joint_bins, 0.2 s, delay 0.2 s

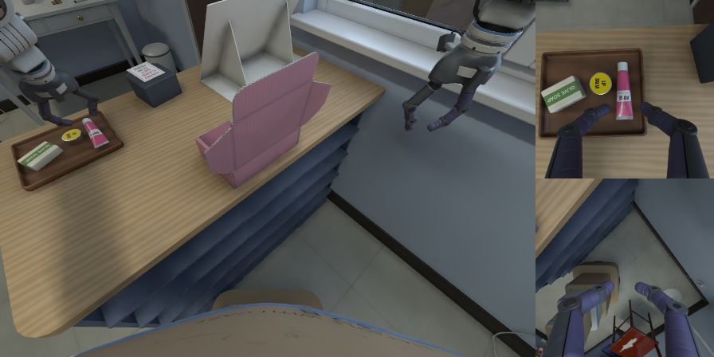R joints 134 28 -131 84 -75 37 -130, 445 -321 1016, 0 -1 -100, -4 -100 1, 29, tips 0 -23 146, 0 23 146. L joints 117 36 -130 61 -68 9 -113, 552 490 951, 28 25 -93, 67 -74 0, 41, tips 0 30 146, 0 -28 147. Torso joints 452. Base. Head 0 54. Camera 99 1 1311, 58 0 -82, 0 -100 0

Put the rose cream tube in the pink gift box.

128 128 128 128 128 128 128 59 128 128 128 128 128 128 110 130 140 120 133 119 121 85 128 128 128 128 128 128 128 128 128 128 128 128
